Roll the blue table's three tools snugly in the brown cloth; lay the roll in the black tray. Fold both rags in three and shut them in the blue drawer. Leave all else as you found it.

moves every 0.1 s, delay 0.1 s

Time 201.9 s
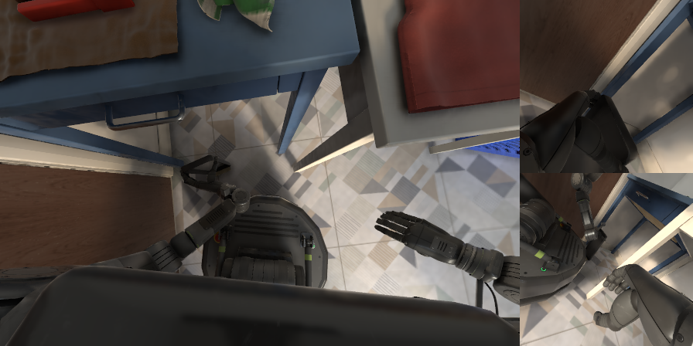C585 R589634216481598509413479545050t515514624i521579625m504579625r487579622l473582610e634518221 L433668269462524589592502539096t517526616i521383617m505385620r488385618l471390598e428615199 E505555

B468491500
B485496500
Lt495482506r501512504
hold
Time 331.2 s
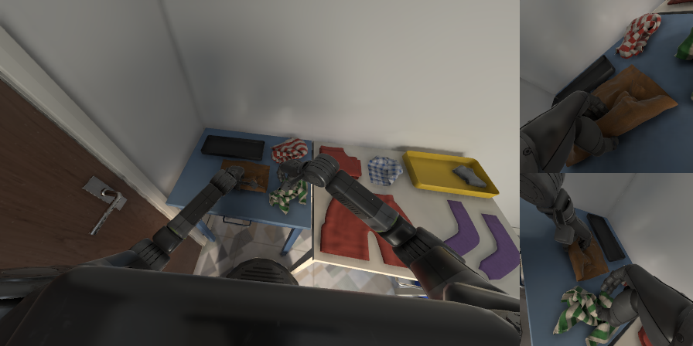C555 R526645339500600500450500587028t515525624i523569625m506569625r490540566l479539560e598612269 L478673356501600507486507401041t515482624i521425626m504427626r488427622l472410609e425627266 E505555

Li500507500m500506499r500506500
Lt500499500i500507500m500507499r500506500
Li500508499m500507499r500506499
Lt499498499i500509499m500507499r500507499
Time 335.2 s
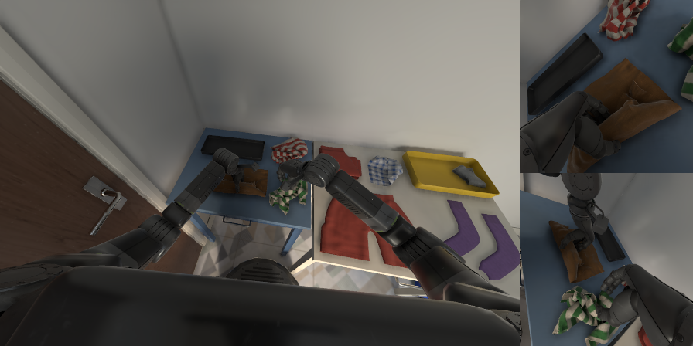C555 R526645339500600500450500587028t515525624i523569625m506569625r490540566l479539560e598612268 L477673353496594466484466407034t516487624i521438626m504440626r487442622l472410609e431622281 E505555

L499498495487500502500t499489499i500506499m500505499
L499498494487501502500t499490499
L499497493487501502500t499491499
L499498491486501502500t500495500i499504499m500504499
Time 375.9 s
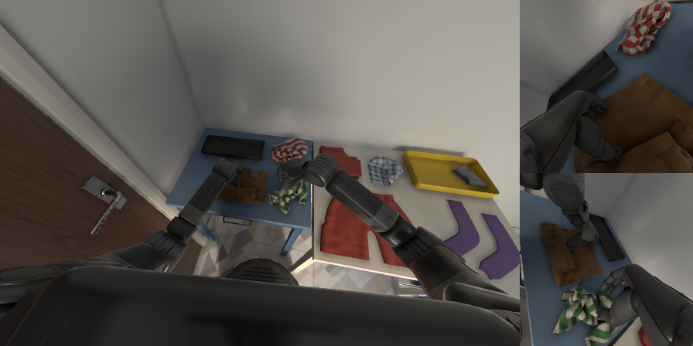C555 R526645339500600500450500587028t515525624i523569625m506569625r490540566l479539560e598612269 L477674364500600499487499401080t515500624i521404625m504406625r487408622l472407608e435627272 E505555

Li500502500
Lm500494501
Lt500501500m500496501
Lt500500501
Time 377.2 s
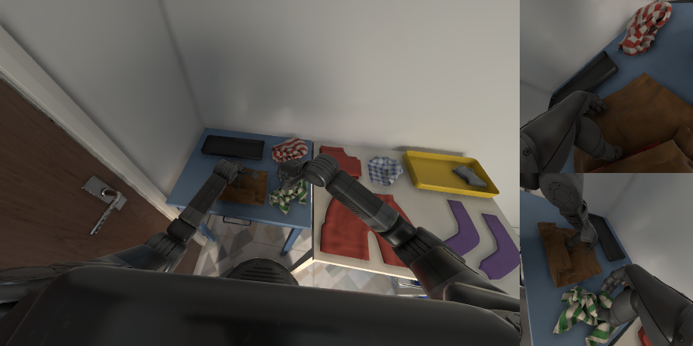C555 R526645339500600500450500587028t515525624i523569625m506569625r490540566l479539560e598612269 L477674363499600499488499401077t515498625i521408625m504405626r487408622l473409608e436627271 E505555

L497481503499509499500t500502500i500498500m500502500
L496477503500512499500l500497499
L496478502500513499500
L496478503500513500500
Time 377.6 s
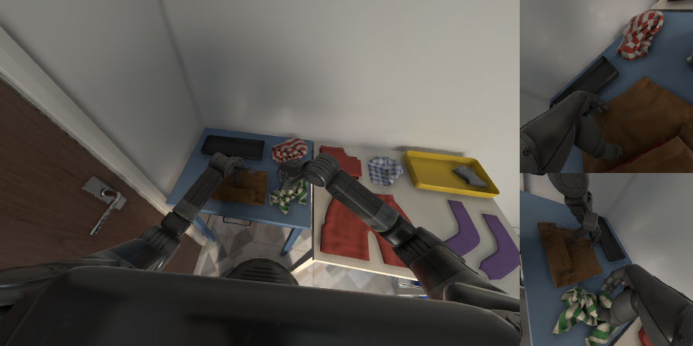C555 R526645339500600500450500587028t515525624i523569625m506569625r490540566l479539560e598612269 L476668364499600497478497403075t515498625i521408626m504407625r487407622l473406607e431625275 E505555

L496479503500512500500
L498485502500508500500
hold
hold
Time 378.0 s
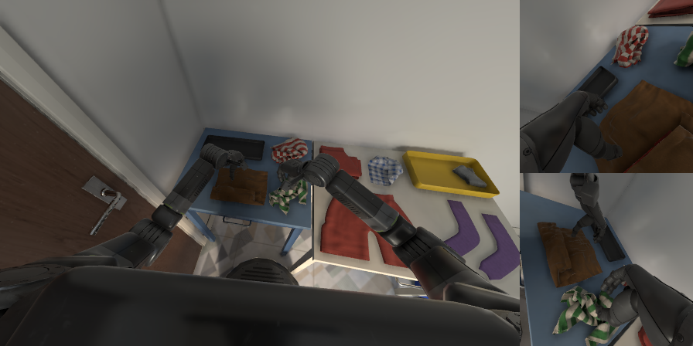C555 R527645339500600500450500587028t515525624i523569625m506569625r490540566l479539560e598612268 L475661366499600497463497407076t515498625i521408625m504408625r487407622l472406607e426622278 E505555

hold
Lt500501500i500499500m500501500
Lt500504500i498496500m500513497r500507499l500502501
Lt500508500i496491500m500536482r500526492l502520503
Lt500511499i495489499m501542463r502550466l506547491
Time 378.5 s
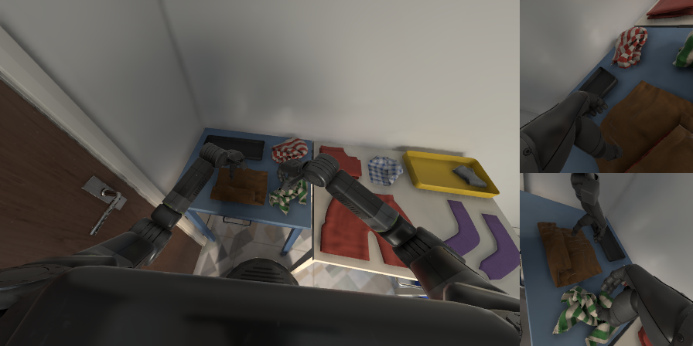C555 R526645339500600500450500587028t515525624i523569625m506569625r490540566l479539560e598612269 L475661366499600497463497407076t515500625i520406625m504412625r487409622l472406608e426622279 E505555

Lt500509498i496492498m502530455r503542451l507551465
Lr502520460l504529452
Lr501503482l501506465
hold
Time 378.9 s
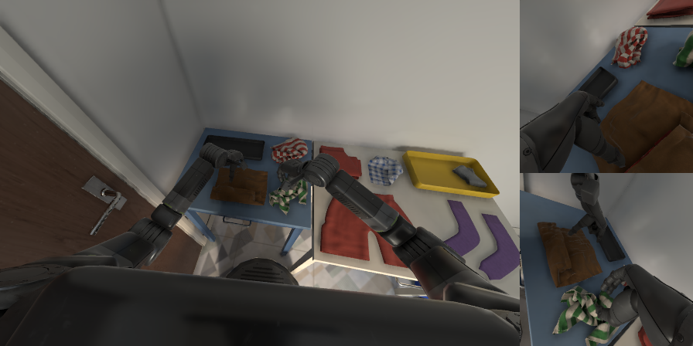C555 R526645339500600500450500587028t515525624i523569625m506569625r490540566l479539560e598612269 L475661366499600497463497407071t515511623i515395624m506456578r490460574l479463575e426622279 E505555

Lr500500498
Rt500499500i500502500m500499500 Lr500500498l500500499
Rt500491502i499511502m499492496 Lr500500498l500500499
Rt500478502i497523502m499479478 Lr500500498
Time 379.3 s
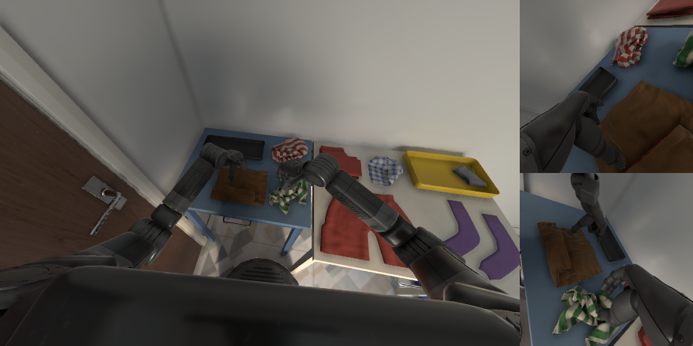C555 R526645339500600500450500587029t515524624i523570626m506568625r490540566l479539560e598612269 L475661366499600497463497407072t515512623i515394624m506456575r490460568l479461560e426622279 E505555

Rt500469499i494530499m499477462
Rt500473497i494524497m499487460
Rm501495477 Lr500499499
Ri497505498m501500489
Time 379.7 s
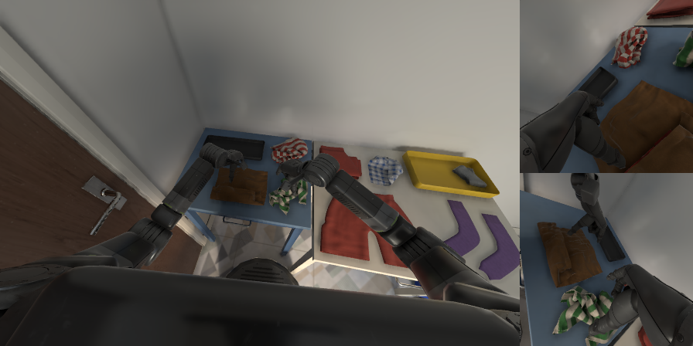C555 R526645339500600500450500587067t515491624i517603625m505543581r490540566l479539560e598612269 L475661366499600497463497407072t515512623i515394624m506456575r490460567l479461560e426622279 E505555

Rm501500495
hold
Rm500500499
hold
R497500502501498500500t500510501i499495501 L498498501501504500500t500490502i500505502
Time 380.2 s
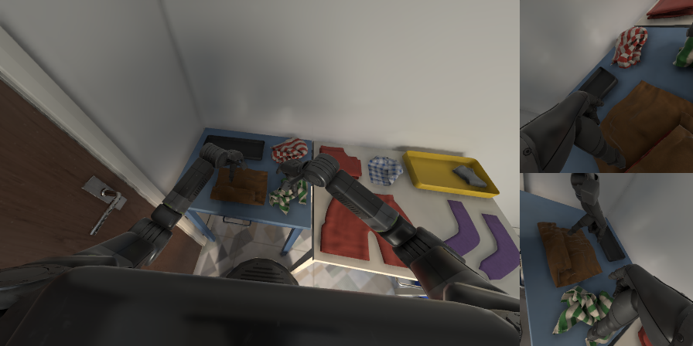C555 R526645339500600500450500587071t515488623i516605624m506543574r490540566l479539560e598612269 L475661366499600497463497407072t515512623i515394624m506456575r490460566l479461560e426622279 E505555

R492502509504493499500t500516501i499489501 L496497503504511500500t500485502i500511502
R488503514505490498500t500515501i500488501 L493496505506517500500t500486500i500511501
R487504516506489498500t500512500i500491499 L492496506507520500500t500490500i500512500
R487504516506489498500t500513500i500490500 L492496507507520500500t500491500i500511500
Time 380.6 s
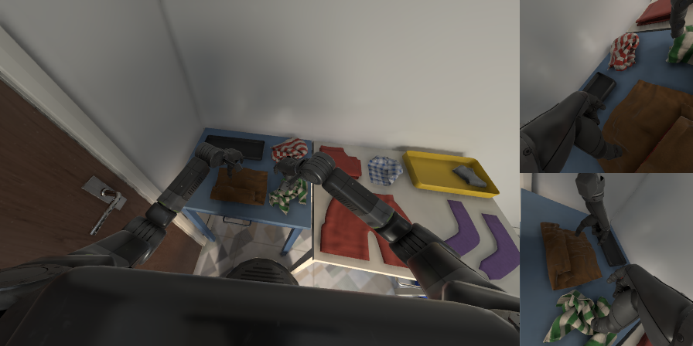C555 R523646343502600504442497582048t515504624i515592626m506543574r490540566l479539560e596611271 L473660368499600503449502414050t515496625i515406626m506456575r490460566l479461560e422620279 E505555

R487504516506489498500t500506500i500488500 L493496506507520500500t500489500i500512500
R488504516506489498500t500505500i500495500 L493496505507520500500t500496500i500509500
R488504515506489498500t500503500i500496500 L493495505507519500500t500497500i500504500
R488504516506488498500i500496500l500500499 L493495506507519500500t500498500i500502500
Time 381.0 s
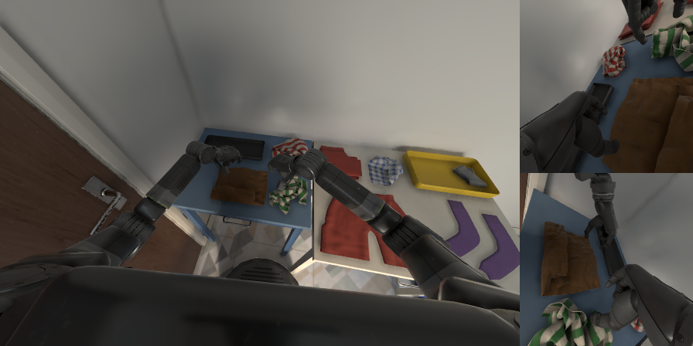C555 R519648350503599513431493572034t515513624i515582625m506543574r490540566l479539560e593610275 L471659370500599512427509432034t515487625i515420626m506456575r490460566l479461560e416616281 E505555

R487504516506489498500t501513498i501484498m500500497r500500497l500500498 L493496506507519500500
R487505515506489498500t500501500i500497500m500501500r500500499l500499500 L493498506507519501500i500505500m500500499
R487508515507489497500t500497500i500504500m500500501r500500501l500500501 L495500505508519502500t501492499i501511499m501500497r500500498l500499498
R487510514507488497500 L497502504508518503500t500499500i500499500m501500500r500501500l500499500
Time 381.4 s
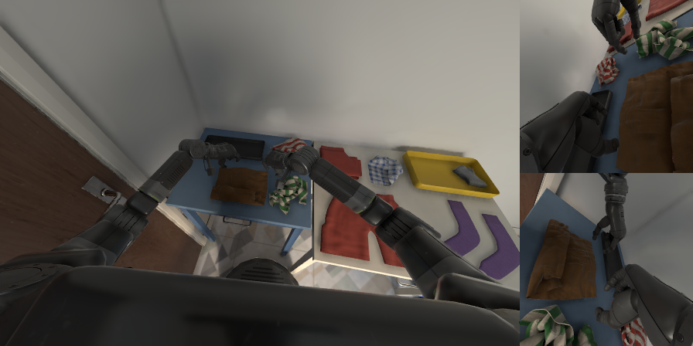C555 R514650357504598521420490559024t515520624i515574625m506544573r490540565l478539559e590609280 L468658373504598521413513453030t515485625i515424626m506456574r490460566l479461560e412612284 E505555

R487510515507489496500i500503500 L496502504508517504500t500501500i499496500m500500501l500500501
R487510514506489496500 L496502503507517504500r500500501
R487510515506489496500 L496502503508518504500
R487511514506489496500 L497502504508518504500
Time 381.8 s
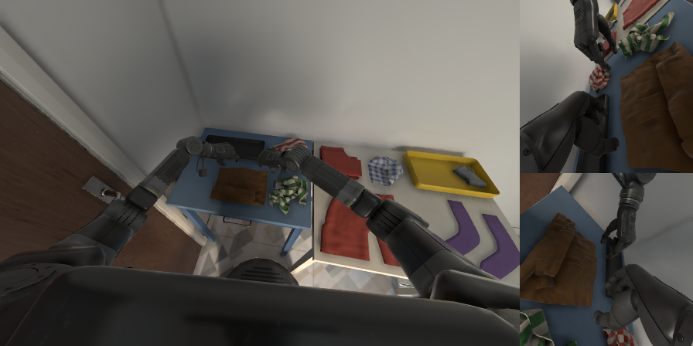C555 R508655363505595530411491545030t515515624i515578625m506543575r490540566l478539560e584607285 L467659376505595530404513477030t515484624i515422625m506456574r490460566l478461560e412610287 E505555

R487510514507489496500 L497503504508517504500
R487510514507489496500 L497502504507517504500
R487510515506488496500 L497503503507517504500
R490508511505490497500 L498501503506514503500
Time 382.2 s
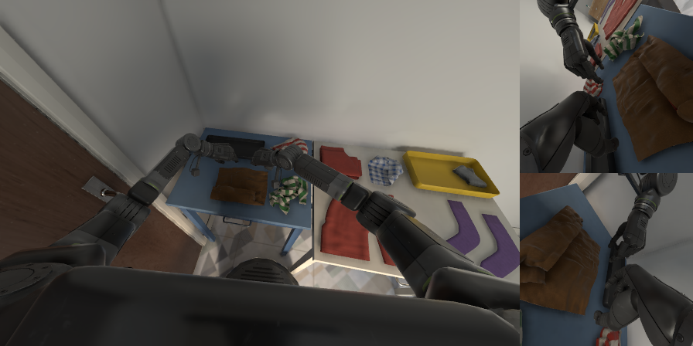C555 R503659370505592539405493531030t515515624i515578625m506543575r490540566l478539560e578605289 L465661378508592538400509501030t515484624i515422625m506456574r490460566l478461560e413608290 E505555

R495504506
L500499500501502501500
hold
hold
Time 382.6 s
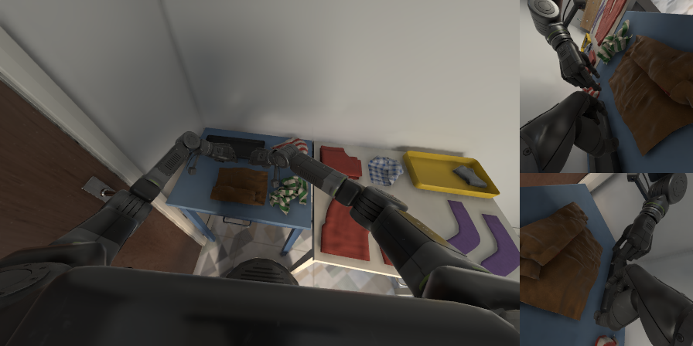C555 R501661372505590542403494524030t515515624i515578625m506543575r490540566l478539560e574603292 L465661379510591541401506511030t515484624i515422625m506456574r490460566l478461560e415607292 E505555

hold
hold
Le507506498
Le515511496
Le521515494
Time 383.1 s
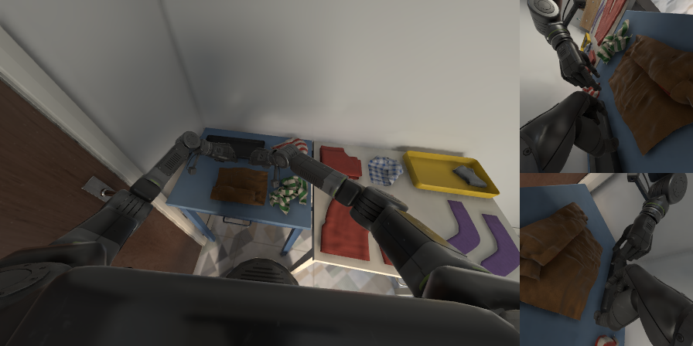C555 R501661372504590542403494524030t515515624i515578625m506543575r490540566l478539560e574603292 L465661379510591541401506511030t515484624i515422625m506456574r490460566l478461560e415608292 E505555

Le523514495
Le524513496
Le525511497
Le526509498
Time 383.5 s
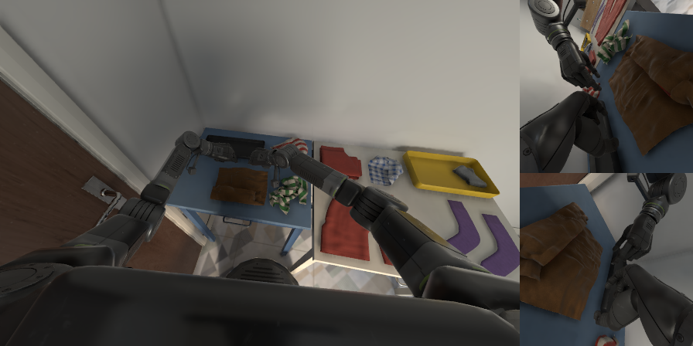C555 R501661372504590542403494524030t515515624i515578625m506543575r490540566l478539560e574603292 L465661379510591541401506511030t515484624i515422625m506456574r490460566l478461560e424613289 E505555

Le527508499
Le527506500
Le522504501
hold
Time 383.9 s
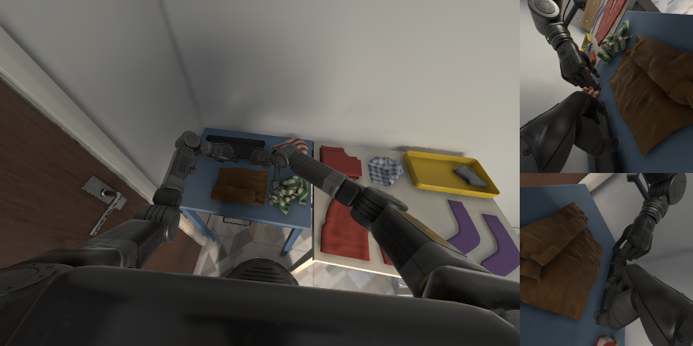C555 R501661372504590542403494524030t515515624i515578625m506543575r490540566l478539560e574603292 L465661379510591541401506511030t515484624i515422625m506456574r490460566l478461560e434617289 E505555

hold
L500498499
hold
hold
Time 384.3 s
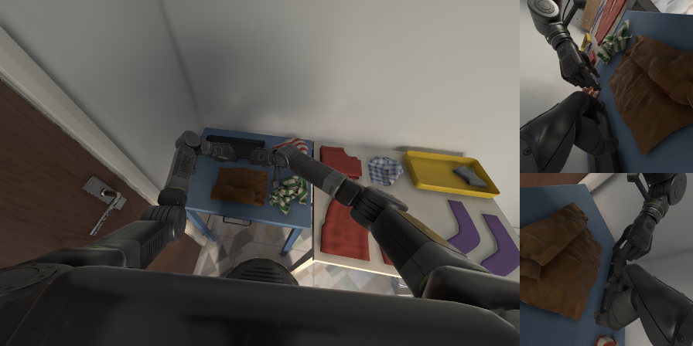C555 R501661372504590542403494524030t515515624i515578625m506543575r490540566l478539560e574603292 L465661379510591541401506511030t515484624i515422625m506456574r490460566l478461560e437617289 E505555

R500505500500499499500 L498505498500500501500
R499511500500498498500 L496511497501499502500e490500497
R497516501499497498500 L494516495501498502500e485501495
R496516501499497498500 L493516495500498502500e484500495
R497516501500497497500 L493516495500498502500
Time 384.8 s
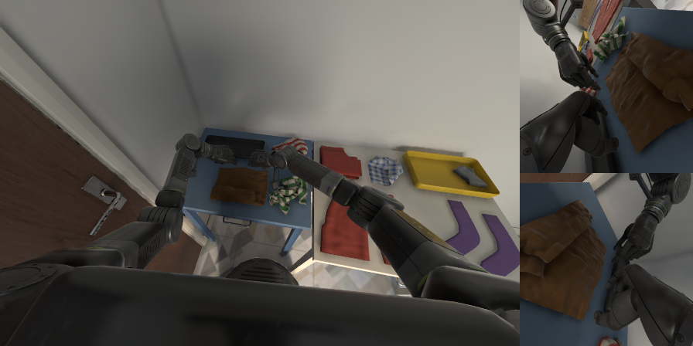C555 R500665373505591542402496522030t515515624i515578625m506543575r490540566l478539560e571603293 L463665378508590542401504510030t515484624i515422625m506456574r490460566l478461560e433618287 E505555

R498515500500497497500 L494515496500498502500
R500512500 L497512497
R500508500500499500500 L499508498
R501506499 L501506499
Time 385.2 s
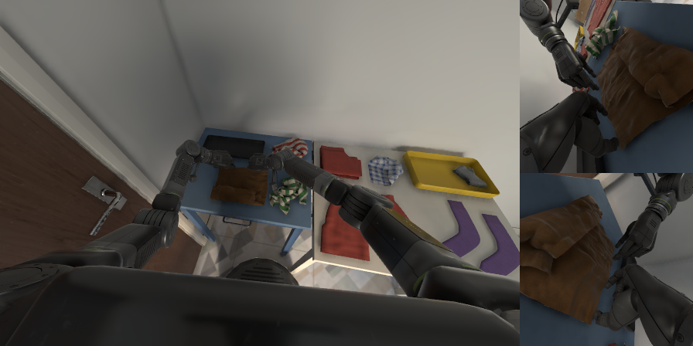C555 R499671373507591542402499518030t515515624i515578625m506543575r490540566l478539560e567604293 L461671377505591542400502507030t515484624i515422625m506456574r490460566l478461560e431618286 E505555

R500505499 L501505500501500501500
hold
L501501499
R501499499
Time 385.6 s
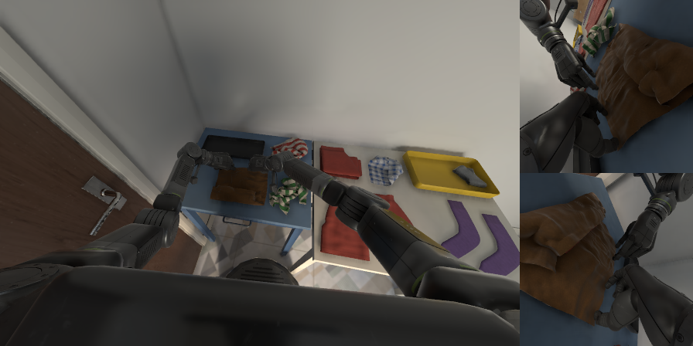C555 R499674373506591542402499518030t515515624i515578625m506543575r490540566l478539560e565604293 L461674377504591542400501507030t515484624i515422625m506456574r490460566l478461560e432618286 E505555

hold
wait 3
R501498498 L501497498
hold
hold
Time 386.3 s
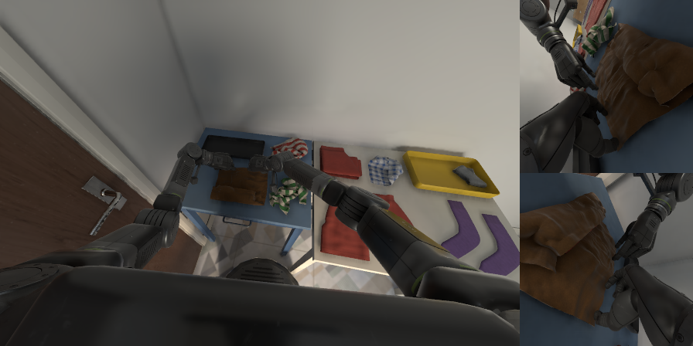C555 R499674373506591542402499518030t515515624i515578625m506543575r490540566l478539560e565604293 L461674377504591542400501507030t515484624i515422625m506456574r490460566l478461560e432619286 E505555

hold
hold
R500500500 L500501500
R500502501 L501502501
R501503501 L501503501
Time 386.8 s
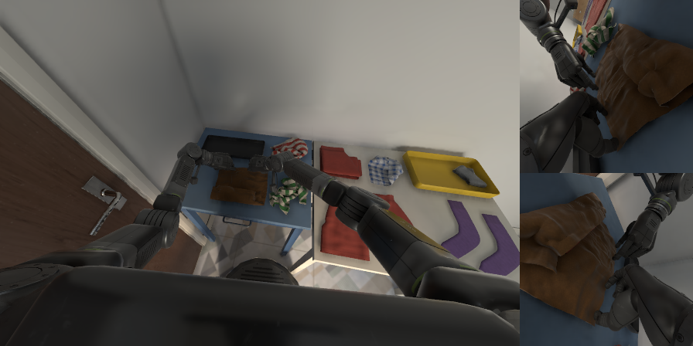C555 R499674373506591542402499518030t515515624i515578625m506543575r490540566l478539560e565604293 L461674377504591542400501507030t515484624i515422625m506456574r490460566l478461560e432619286 E505555

R502504501 L501503501
R502505501
R502504501
Rt501501501 L501503501
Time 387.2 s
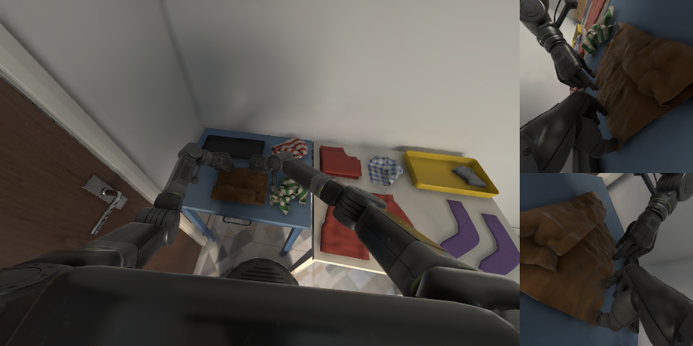C555 R499675375507590542402499518031t514515624i515578625m506543575r490540566l478539560e563604294 L461674378504590543400501507030t514485624i515422625m506456574r490460566l478461560e432618288 E505555

Lt502500500
hold
Rt502501500 L501504500
Li501499500
Rt503502500i500498500 Lt502498500i501502500
R501504500t502508499i500493499m500500499r500500499l501500499 Lt501494500i501506500m500500499r500500499l500500499
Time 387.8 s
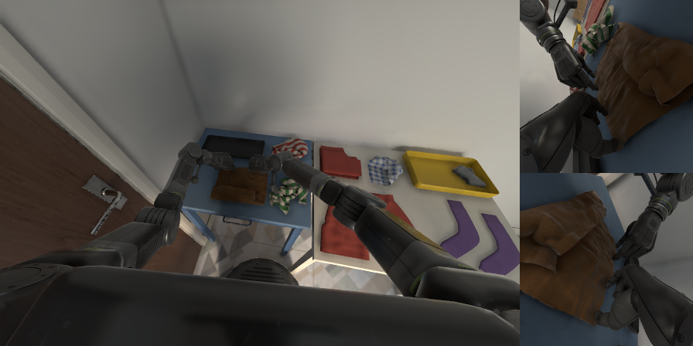C555 R499675375507590542402499518030t513515624i515579625m506543575r490540566l478539560e563604294 L461674378504590543400501507031t514485624i515422625m506456574r490460566l478461560e432618288 E505555

Rt502517498i501484498m500500497r500500497l501500497 L502504500t501486498i501514498m500500497r500500497l501500497
R499504500t504529494i503474494 Lt503474495i503525494
Rt505532490i504470490m500500497r500500497l501500497 L502504499t505466490i505533489m500500497r500500497l501500497
R499503498t504520494i503481494m500500497r500500497 L502503498t503478493i503522493m500500497r500500497
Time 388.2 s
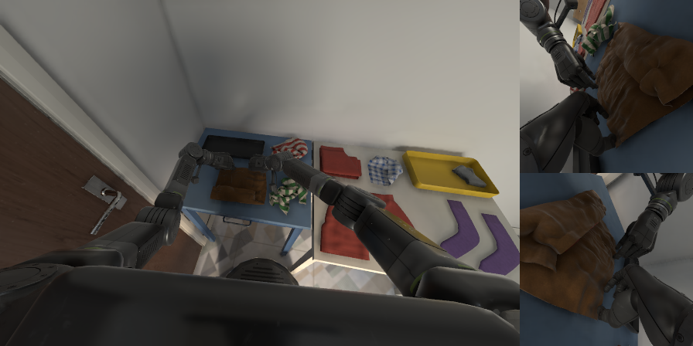C555 R499675375507590542402499518008t514530622i516563623m506543572r490540564l479539558e562604294 L461675378504590543400501507012t514472622i516434623m506456571r490460564l479461558e432618288 E505555

R499502499t502508498i501494499l500500498 L503502498t502491497i501508498l500500498
R499503499t501502500i500499500m500500499r500501500l501500500 L503502498t501496499i500502500m500501500r499500500l501500500
Rt501494503i499507503m500500502r500500502l500500502 L503503499t500506502i498493503m500500502r500500502l500500502
R499504499t500487504i498514504m500500505l500499503 L504504499t499512504i497486505r500499504
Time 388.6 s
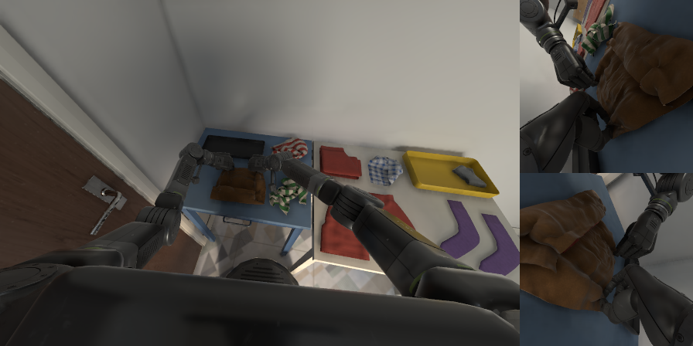C555 R498675375506590542402499518000t515539621i517554621m506543569r490540561l479539555e561604294 L462675378504590543400501507000t516462620i518447621m506457569r490460561l479461555e433618288 E505555

Ri498513504r500500502l500500502 Lm500500502
R500505500t501487503i498512503r500500502l500500502 L503504499t500511504i497486504m500500502r500500502l500500502
Rt501494502i499505502r500500502 Lt501506502m500500502
R501505499t501498501i499504501 L503506499i498491502m500500502r500500501
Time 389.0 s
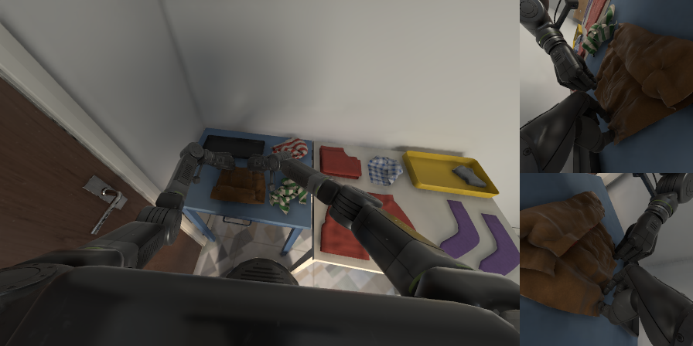C555 R497675376506590542402498518006t514532623i516563624m506543574r490540564l479539558e561604295 L463675379504590543400501507008t514470624i516439624m506457572r490460565l479461558e433618288 E505555

Rt502506499i501497499m500500499 L502506499t502500501i500499501m500500502
R501506500t503515496i502488496m500500497r500500498l500501498 L503506499t502493499i501505499m500500501
R500505500t504524491i504479492r500500497l501500497 L503506499t502484496i502514496m500500498r500500497l500500498
R500505499t505529487i505472488m500500497r500500497l501501497 L503505498t504473491i504523491m500500497
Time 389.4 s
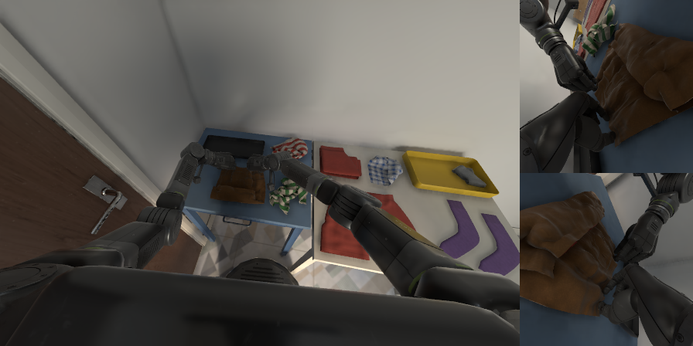C555 R497675376506590543402498518002t514536623i516561624m506543573r490540565l478539559e560604295 L463674379504590543400501507010t513472625i515436626m506457574r490460566l479461559e433618288 E505555

R501504499i504477489m500500497r500500497l501501498 L501505498t505471487i506528487m500500497r500500497l501500497
R501505499t504524488m500500497r500500497l500500498 Lt504476488i505525487m500500497r500500497
R501505499t504525487i505476488m500500497r500500497l500500498 L501505498t503475487m500500497r500500497l501499498
R500505499t503526487m500500497r500500497l500500498 L502505498t504475487i506526486m500500497r500500497l500499498
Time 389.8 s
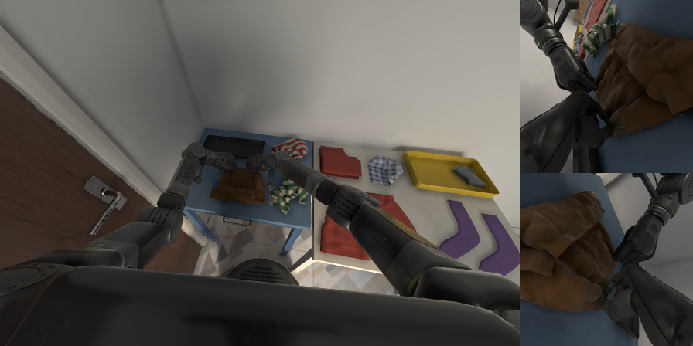C555 R496675376506590542402498518000t516542621i517555622m506543569r490540561l479540555e559604295 L464675378505590543400502507000t515458621i516444623m506457570r490460562l479461556e434618288 E505555

R500504499i505475487m500500497r500501497l500501498 Lt504475487i506527486m500500497r500500497l500500498
R499504499t504527486m500500497l500501498 L503505498t504474487m500500497l500500498
R499504499t504528486i505475487l500501498 Lm500500497r500499498l500499498
Rm500501498r500501499 L503506498t504473486i506528485m500500497l500499498
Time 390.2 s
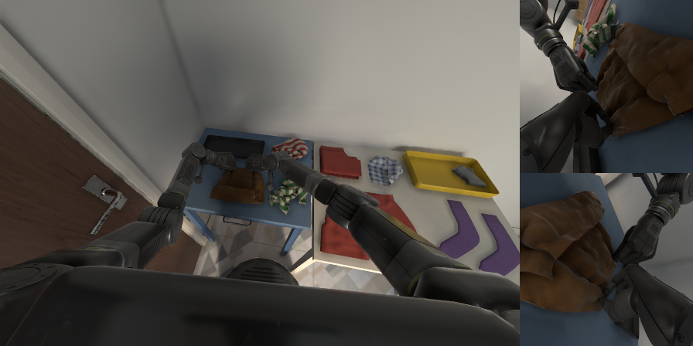C555 R496675376506590542402498518000t515541622i517554622m507544565r490541558l478541552e559604295 L465675379504590543400501507000t515458622i516445623m507456566r491460559l479460553e434618288 E505555

Rl500501499 Lm500499498r499499498
Rt505530485i505475486m500501499r499501499 Lt504472486m500499498r499499499l500499499
Rr499501499 Lm500499499
Rr500502499 L501505498t504471485r500498499
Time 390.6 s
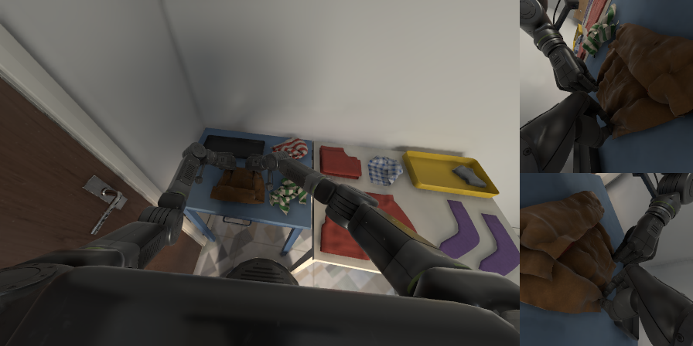C555 R495675376506590542402498518000t514541622i517553622m507545563r490542557l478542551e558603295 L465675379504590543400501507000t515459622i517446623m507456563r490459557l478459551e434618288 E505555

Rt506531484 Li506528484
Rr500501500
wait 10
Lt505470484
hold
hold
hold
hold
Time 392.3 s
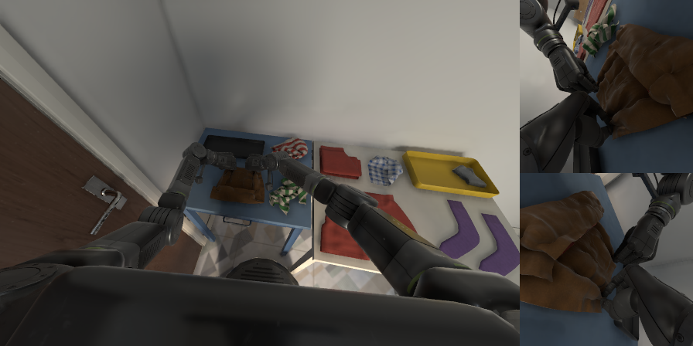C555 R495675376506590542402498518000t512541623i517552622m507545563r490543556l478542551e558603295 L465675378505590543400502507000t515459622i517447623m507455563r490457556l478458551e434618288 E505555

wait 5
R502498497 L499498496
R502490495499499499500 L498491494498500501500
R501479491i505475486 L497482492
R500470488t506524489i503481491r500500499 L497475490500500500500t503476489i504521489m500500499
R500469483501500500500t505517494i502488496m500501499l500500499 L497474486501500500500t502484494i502514494m500499499r500499499l500500499
